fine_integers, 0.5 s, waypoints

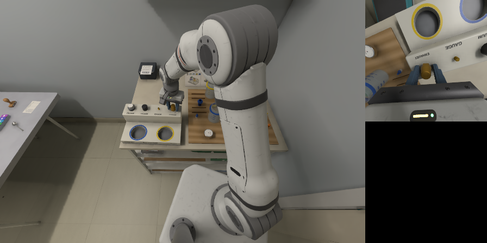R 406 382 128, -1 -1 -100, -7 100 -1, 35. Base. Head 20 57. Camera -11 174 717, 50 19 -84, 35 -94 0
40597,38186,12797,1085,-31344,102,3549,0,0,0,3525,10023

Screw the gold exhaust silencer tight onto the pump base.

40559,38216,12886,1070,-31376,94,49,-2,0,1,3518,10021
